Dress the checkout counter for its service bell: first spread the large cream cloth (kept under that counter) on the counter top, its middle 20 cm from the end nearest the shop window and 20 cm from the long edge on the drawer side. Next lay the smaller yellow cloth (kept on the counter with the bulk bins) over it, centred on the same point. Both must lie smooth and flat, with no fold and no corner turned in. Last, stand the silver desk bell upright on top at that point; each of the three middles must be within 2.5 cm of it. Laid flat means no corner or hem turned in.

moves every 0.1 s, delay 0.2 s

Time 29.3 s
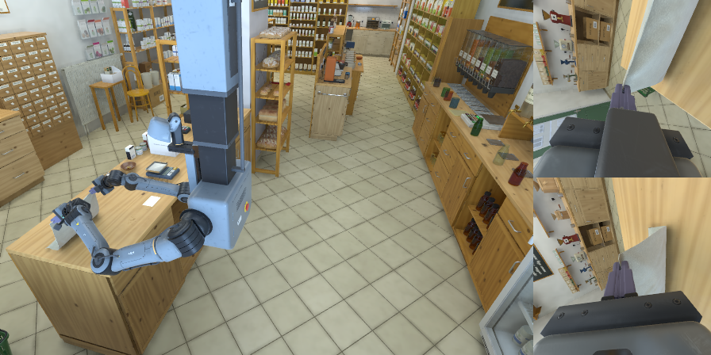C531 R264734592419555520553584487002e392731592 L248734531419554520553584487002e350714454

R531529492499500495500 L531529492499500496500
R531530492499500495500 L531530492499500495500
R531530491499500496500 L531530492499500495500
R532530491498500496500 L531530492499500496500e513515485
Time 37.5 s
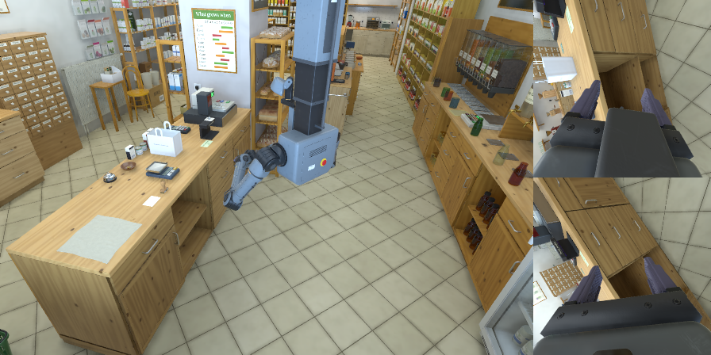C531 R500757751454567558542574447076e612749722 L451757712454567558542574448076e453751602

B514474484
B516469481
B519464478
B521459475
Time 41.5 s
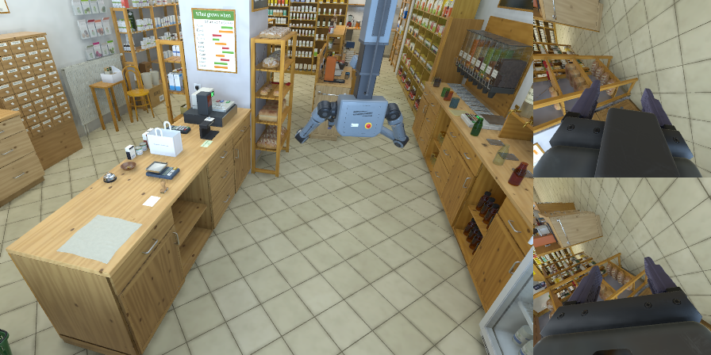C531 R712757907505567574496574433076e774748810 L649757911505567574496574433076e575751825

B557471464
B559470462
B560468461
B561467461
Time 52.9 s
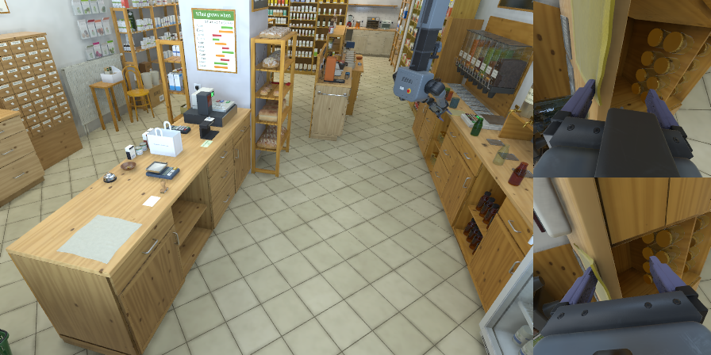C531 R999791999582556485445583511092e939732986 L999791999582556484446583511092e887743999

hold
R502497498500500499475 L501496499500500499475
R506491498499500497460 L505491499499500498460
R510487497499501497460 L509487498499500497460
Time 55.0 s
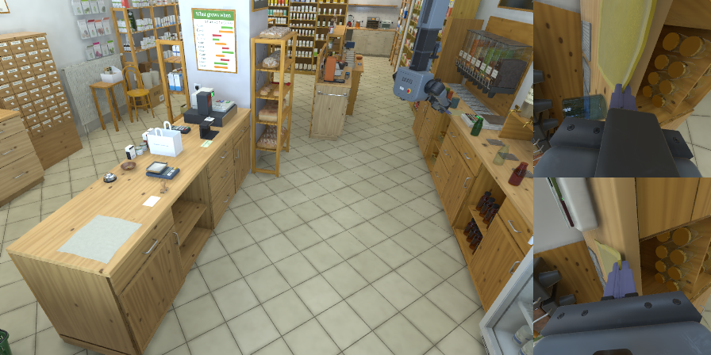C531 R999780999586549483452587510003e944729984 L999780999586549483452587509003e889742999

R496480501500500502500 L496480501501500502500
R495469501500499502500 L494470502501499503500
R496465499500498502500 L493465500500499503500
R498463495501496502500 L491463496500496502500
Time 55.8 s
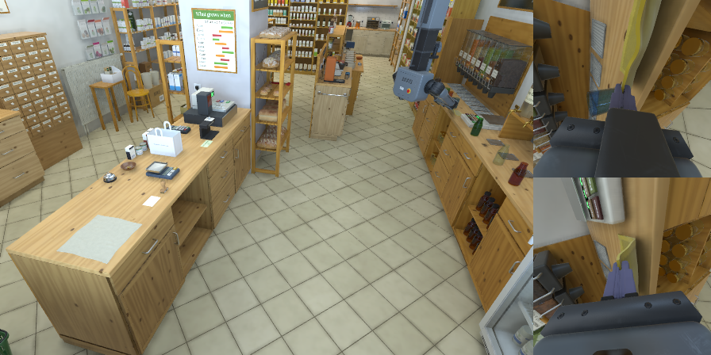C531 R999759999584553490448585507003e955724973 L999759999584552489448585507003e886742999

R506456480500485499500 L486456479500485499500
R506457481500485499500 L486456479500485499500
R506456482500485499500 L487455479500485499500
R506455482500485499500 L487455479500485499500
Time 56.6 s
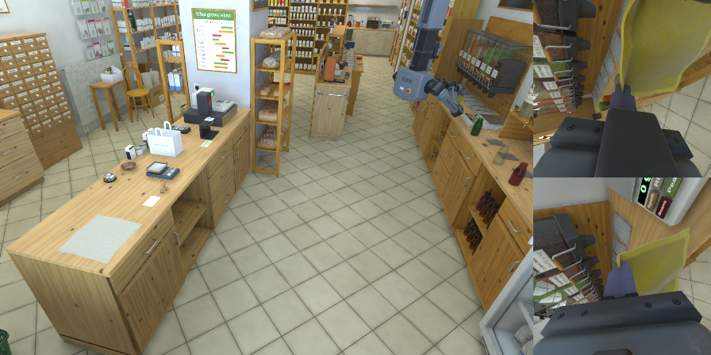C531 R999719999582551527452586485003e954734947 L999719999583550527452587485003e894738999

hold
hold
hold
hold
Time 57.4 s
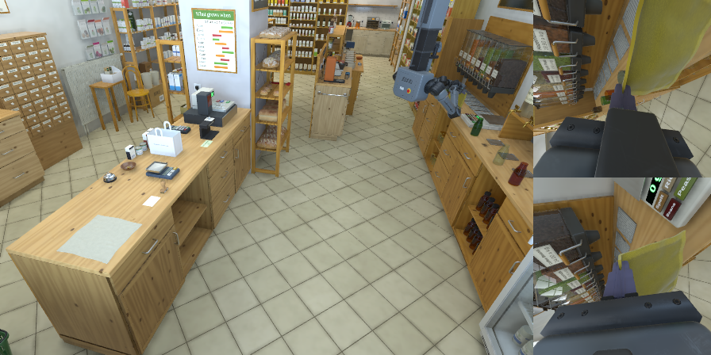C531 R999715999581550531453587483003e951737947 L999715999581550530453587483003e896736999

B482494509
B474491512
B467489515
B461487518
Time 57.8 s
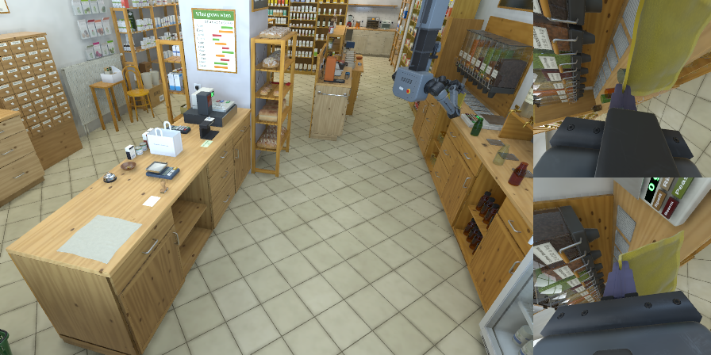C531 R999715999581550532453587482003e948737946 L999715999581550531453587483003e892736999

B455485521
B449483524
B444481526
B441480528
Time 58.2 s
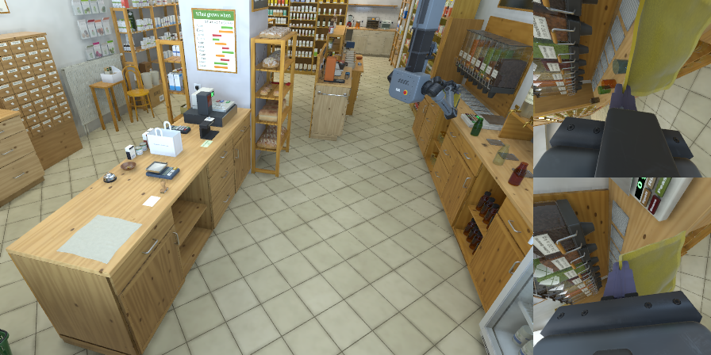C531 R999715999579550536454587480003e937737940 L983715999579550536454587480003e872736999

B439479529
B437478530
B436477530
B436477530
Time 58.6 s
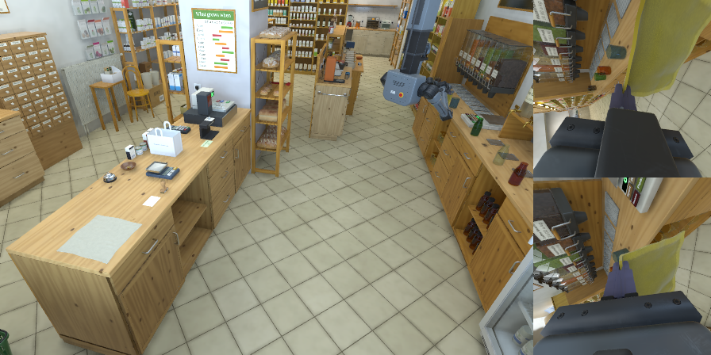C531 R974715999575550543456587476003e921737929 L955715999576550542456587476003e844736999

B437478530
B439479529
B442480527
B445482525
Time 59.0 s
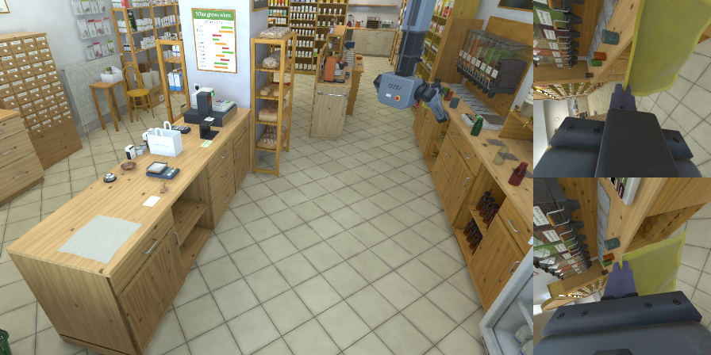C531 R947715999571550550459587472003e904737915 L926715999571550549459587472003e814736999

B450484523
B456485521
B463487518
B469490515
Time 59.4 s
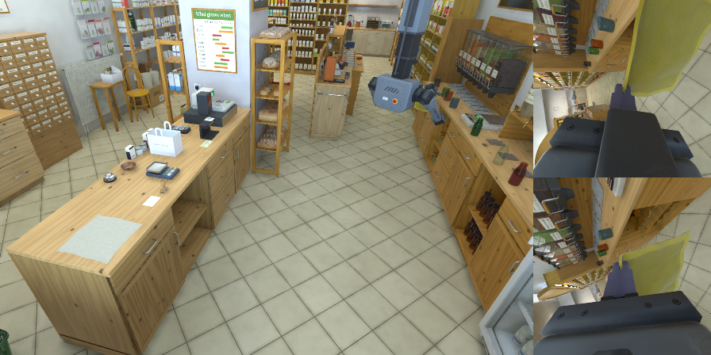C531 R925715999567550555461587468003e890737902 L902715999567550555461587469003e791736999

B476492511
B484495507
R501499501 B492497504
B496500503
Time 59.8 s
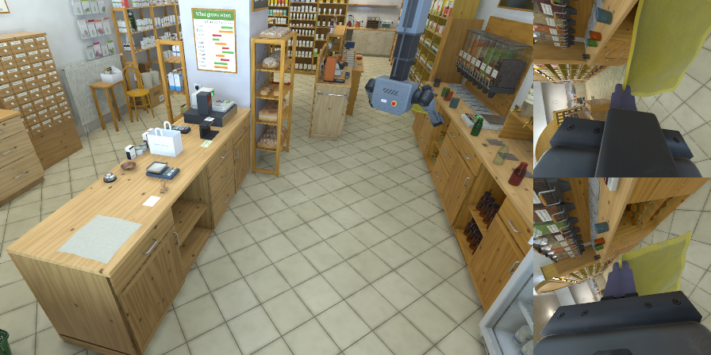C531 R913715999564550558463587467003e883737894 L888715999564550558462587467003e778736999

B493502506
B485504513
B477505521
B469506528
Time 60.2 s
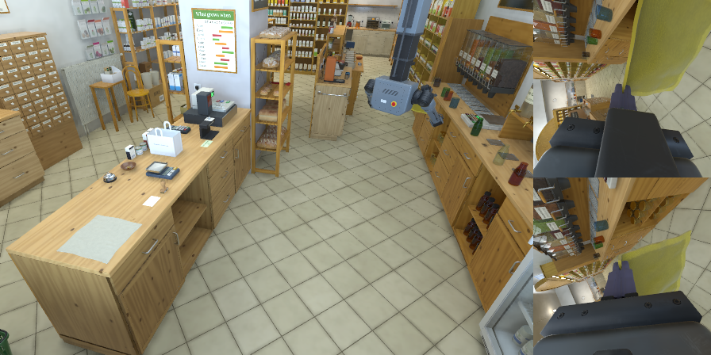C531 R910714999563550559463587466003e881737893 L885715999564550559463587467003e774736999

B462508534
B455509539
B449510544
B445511549
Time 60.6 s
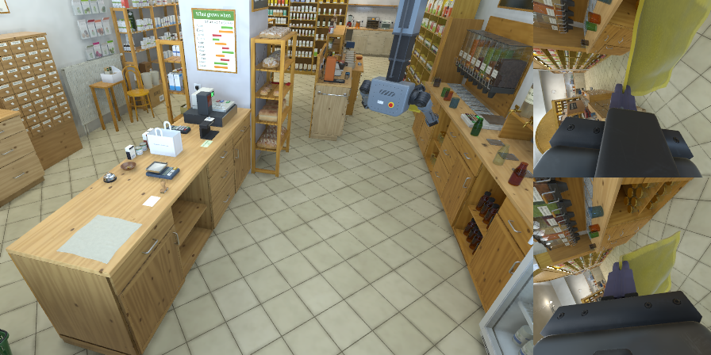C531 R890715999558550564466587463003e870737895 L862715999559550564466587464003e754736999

B441512553
B437512556
B435512559
B433512560
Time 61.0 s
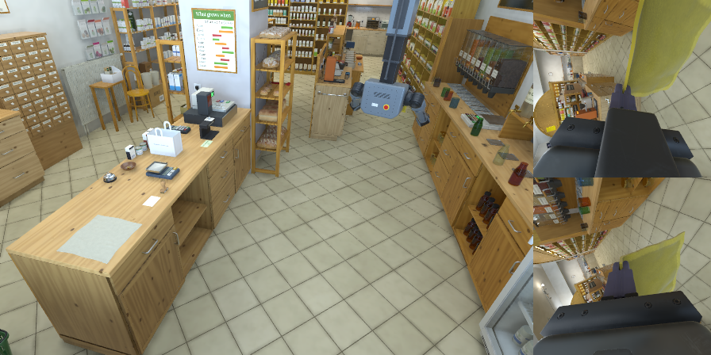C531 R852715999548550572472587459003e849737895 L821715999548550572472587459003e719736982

B433513560
B433513560
B434512558
B436512556
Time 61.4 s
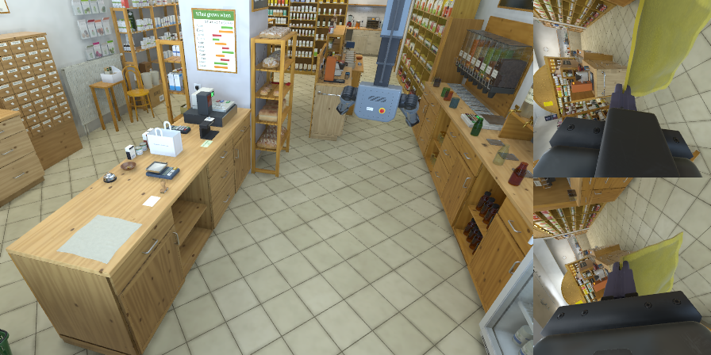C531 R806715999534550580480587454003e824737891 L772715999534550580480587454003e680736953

B440512554
B444511551
B449510546
B455509541
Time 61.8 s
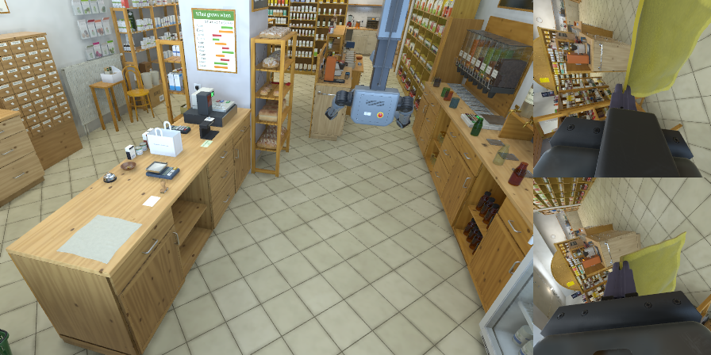C531 R764715988519550584489587451003e801737883 L728715996519550584488587452003e648736918

B461508535
B467507529
B474506523
B482504516
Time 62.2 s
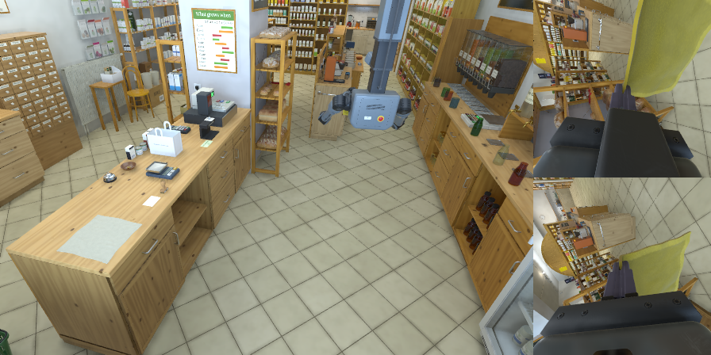C531 R735715974508550586495587450003e786737875 L698715977508550586495587450003e629736890

B491502509
B497502504
B497505505
B492512512
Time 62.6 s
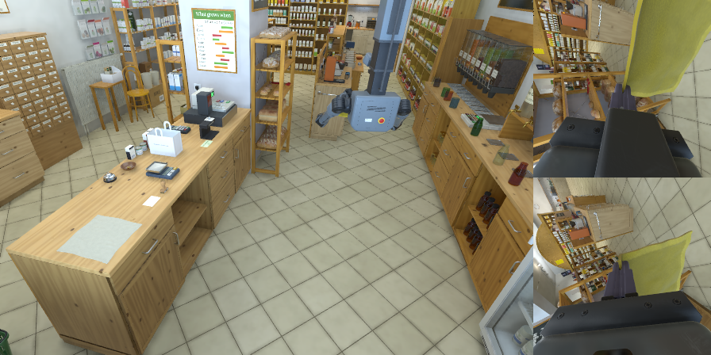C531 R723715967503550586498587450003e780737871 L686715968503550587497587450003e623736877

B486519520
B481525527
B477531534
B473536540
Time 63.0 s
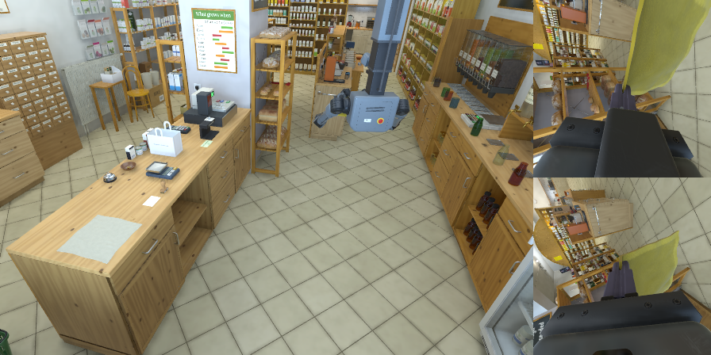C531 R713715966500550587500587450003e772737871 L676715965500550587499587450003e615736872

B469541544
B466545549
B463548553
B461551556
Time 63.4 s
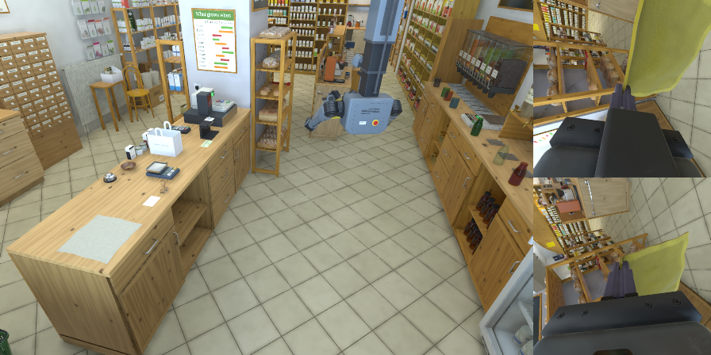C531 R677715955489550586506587450003e748737868 L641715950490550586505587451003e592736849

B459553558
B458553560
B458554560
B459553559
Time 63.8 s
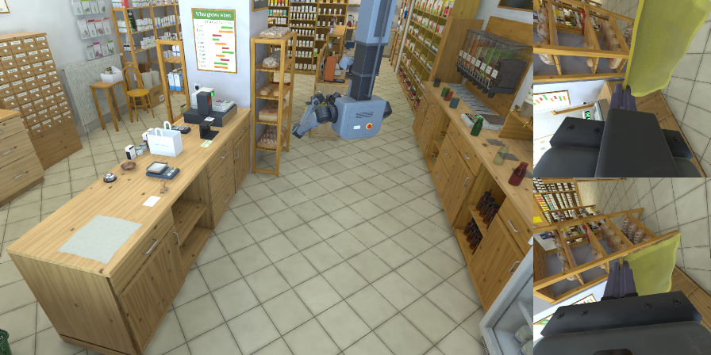C531 R629715931475550583514587452003e713737858 L594715920475550583514587452003e563736813

B460552558
L501500500500499499500 B461550556
B464547552
B467544548
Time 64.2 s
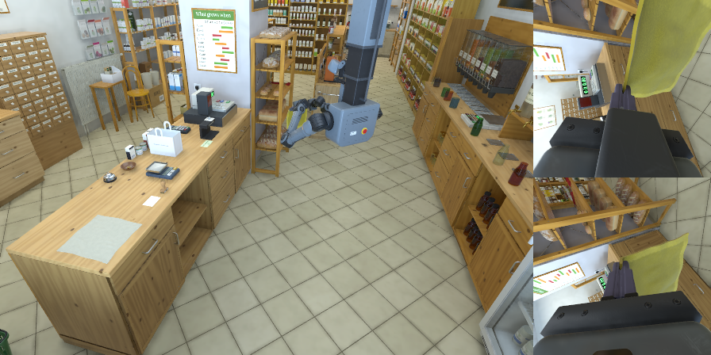C531 R582715897460550577523587456003e679737841 L550715880460550577522587455003e540736768

B470540544
L500500501 B474535538
B478529532
B483523526
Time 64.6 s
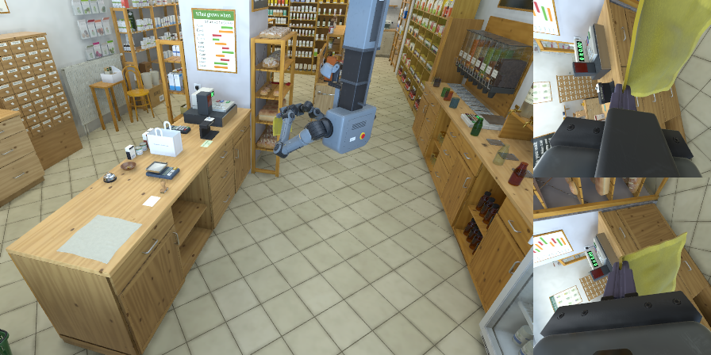C531 R550715863449550570529587460003e654737822 L520715841449550570529587460003e527736729

B488517519
B493511511
B497505505
B500505503
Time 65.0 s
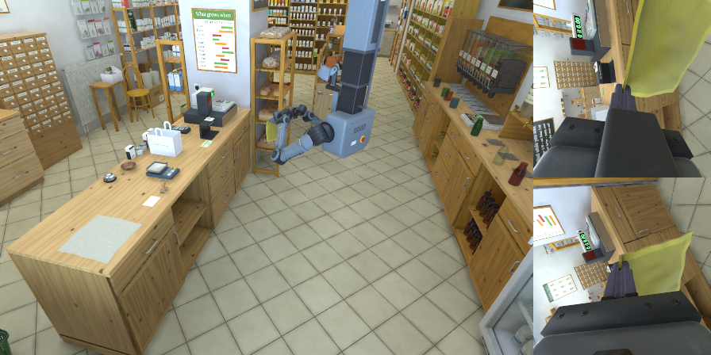C531 R534715842443550565533587462003e641737811 L506715818443550565533587462003e523736707

B502511507
B502520513
B502529519
B502537524
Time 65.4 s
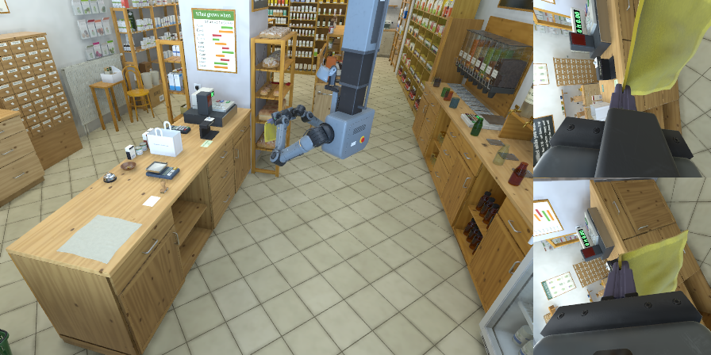C531 R530715839442550564534587463003e637737808 L503715814442550564534587463003e520736703

B503544528
B504550531
B504556535
B503560538
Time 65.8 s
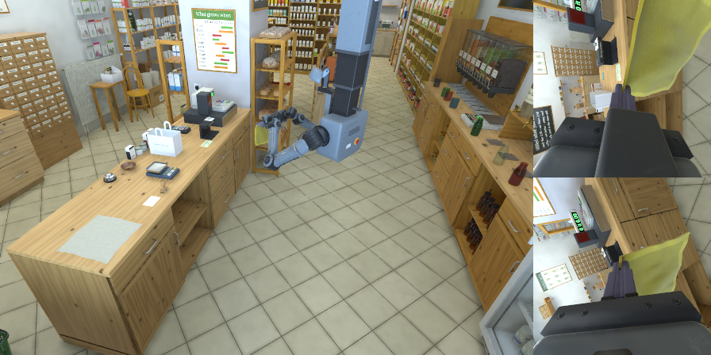C531 R508715821437550560536587465003e618737799 L483715794438550560536587465003e509736686

B503563541
B504566542
B504568543
B504568544
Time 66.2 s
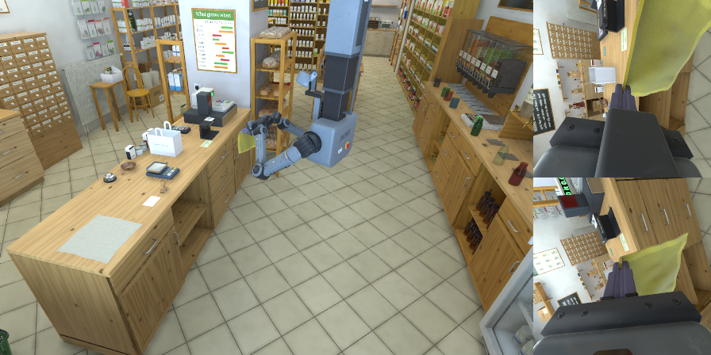C531 R475715789431550552540587470003e586737780 L453715759431550552540587470003e491736655

B504567543
B503566542
B503563540
B504559538
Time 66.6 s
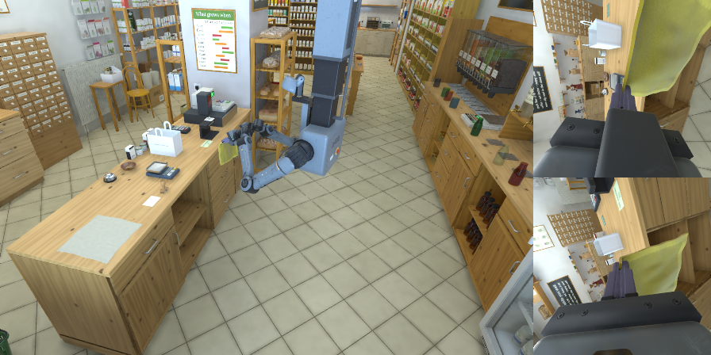C531 R441715747424550542543587475003e553737754 L423715715425550542544587475003e476736617

B504554535
B503549531
B503542527
B502535523
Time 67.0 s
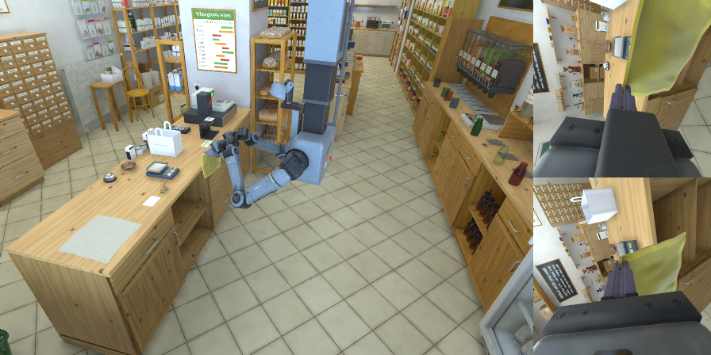C531 R416715707420550533546587481003e527737727 L403715673420550533546587481003e467736582

B502528518
B502520513
B501511508
B501504503
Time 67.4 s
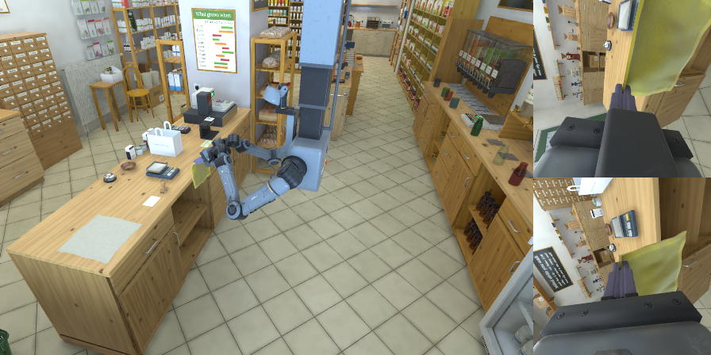C531 R404715681418550527547587484003e513737709 L393715646418550527547587484003e463736560

B503504500
B506511500
B510519502
B514526503
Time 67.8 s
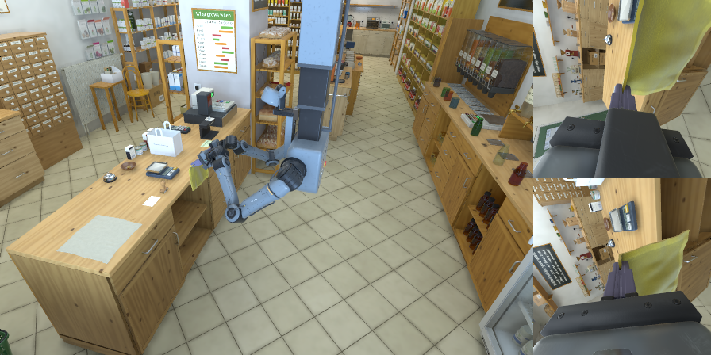C531 R402715677417550526548587485003e509737705 L391715642418550526548587485003e462736556

B518532503
B521537503
B524542504
B526547505
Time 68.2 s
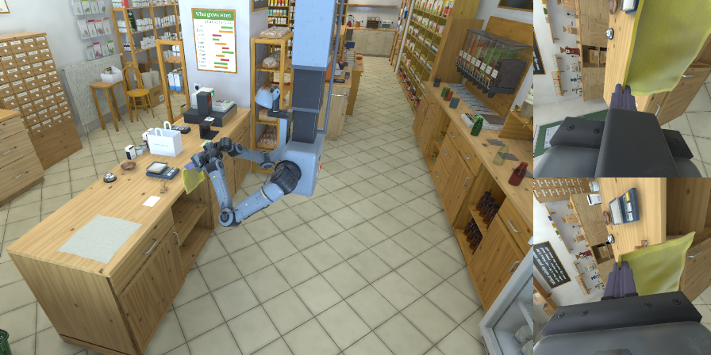C531 R392715667417550525548587485003e500737696 L382715632417550525548587485003e454736546

B528551505
B530554505
B532557506
B533559506
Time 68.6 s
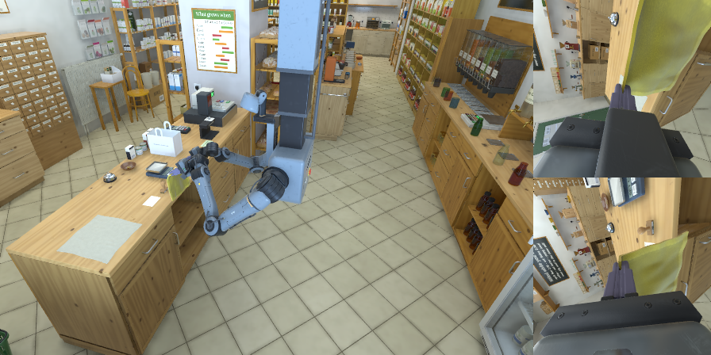C531 R374715648417550524548587486003e482737679 L364715613417550524548587486003e438736528

B533560506
B533560506
B533559506
B533557506
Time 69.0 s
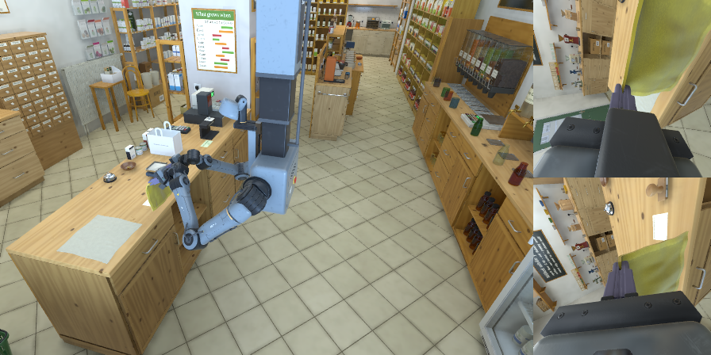C531 R352715624416550522548587487003e459737657 L342715588416550523548587487003e417736505

B531555505
B529553505
B527550505
B525545505
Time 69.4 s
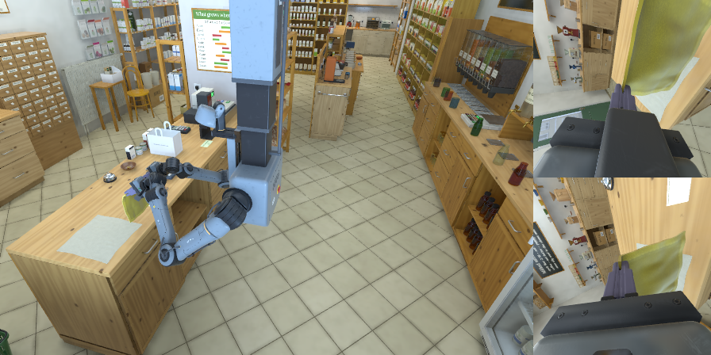C531 R330715600416550521548587488003e436737635 L321715564416550521548587488003e398736482

B523540504
B520534503
B516528503
B512522502
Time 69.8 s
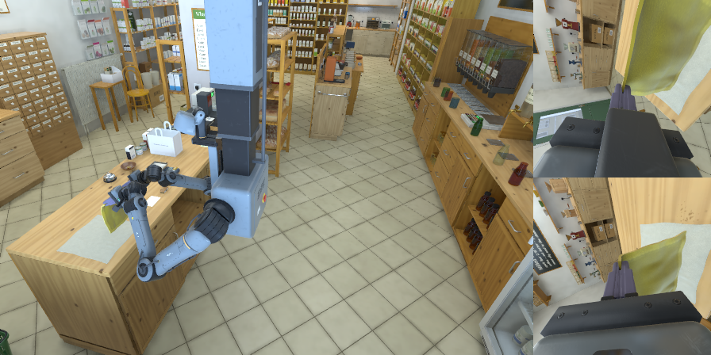C531 R313715580416550519549587488003e419737617 L305715544416550520549587488003e383736464

B508515501
B505509501
hold
hold
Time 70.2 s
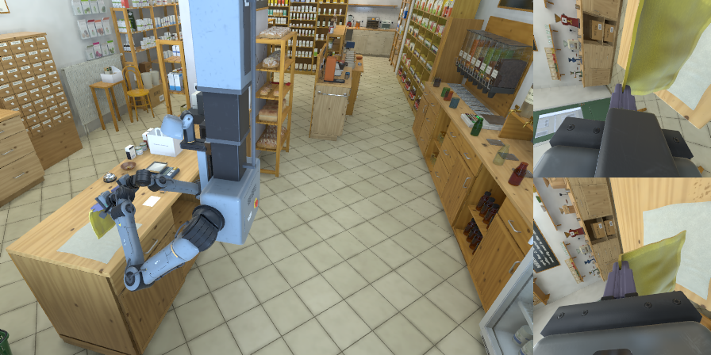C531 R305715570415550519549587488003e410737607 L297715534416550519549587489003e375736455

hold
hold
hold
hold
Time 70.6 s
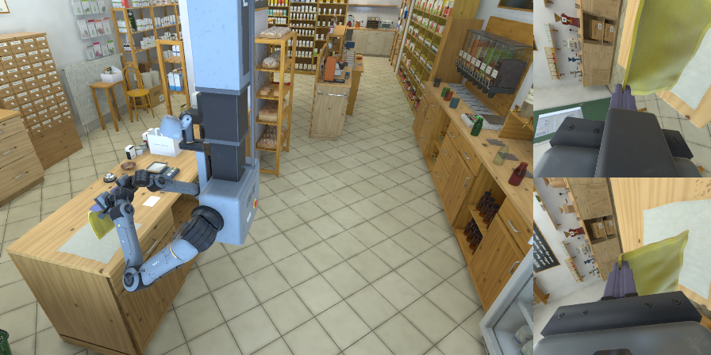C531 R305715570415550519549587489003e410737607 L297715534416550519549587489003e375736454

hold
hold
hold
hold
